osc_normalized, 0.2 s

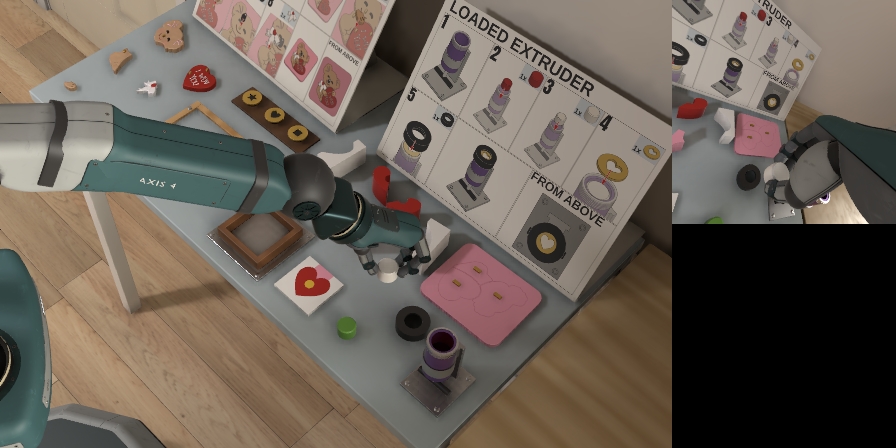R 634 -44 164, 0 0 -100, 99 -11 0, 22, tips 15 28 124, 21 64 125, 4 64 125. Base. Camera 382 -665 1140, 17 58 -80, 96 -27 1

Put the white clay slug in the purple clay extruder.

[0.095, -0.242, 0.057, -0.003, 0.007, -0.103, 0.86, 0.000, 0.000, 0.000, 0.000, 0.000, 0.000, 0.000, 0.000, 0.000, 0.000, 0.000, 0.000]
